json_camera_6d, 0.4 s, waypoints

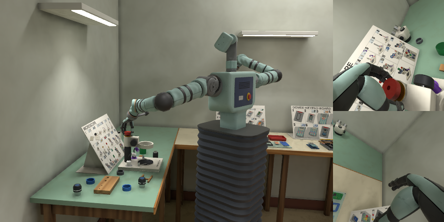R 485 -234 2237, -2 98 18, -78 -13 61, 81, tips 13 -10 103, 18 89 104, 3 90 105. L -231 134 1688, 0 99 17, 78 11 -62, 47, tips 13 -9 104, 20 -69 106, 5 -69 106. Base. Camera 631, 2 -98 -17
{"right": {"position": [0.485, -0.234, 2.237], "rotation": [-0.622, 0.126, -0.773, -0.783, -0.129, 0.609], "gripper": 0.081, "thumb": [0.013, -0.010, 0.103], "index": [0.018, 0.089, 0.104], "middle": [0.003, 0.090, 0.105]}, "left": {"position": [-0.231, 0.134, 1.688], "rotation": [0.629, -0.127, 0.767, 0.777, 0.106, -0.620], "gripper": 0.047, "thumb": [0.013, -0.009, 0.104], "index": [0.020, -0.069, 0.106], "middle": [0.005, -0.069, 0.106]}, "base": [0.000, 0.000, 0.000]}

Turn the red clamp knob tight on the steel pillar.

{"right": {"position": [0.485, -0.234, 2.237], "rotation": [-0.622, 0.127, -0.773, -0.783, -0.129, 0.609], "gripper": 0.081, "thumb": [0.013, -0.010, 0.103], "index": [0.018, 0.089, 0.104], "middle": [0.003, 0.090, 0.105]}, "left": {"position": [-0.234, 0.133, 1.687], "rotation": [-0.193, -0.175, 0.966, 0.981, -0.023, 0.192], "gripper": 0.044, "thumb": [0.013, -0.012, 0.104], "index": [0.020, -0.067, 0.106], "middle": [0.005, -0.066, 0.106]}, "base": [0.000, 0.000, 0.000]}
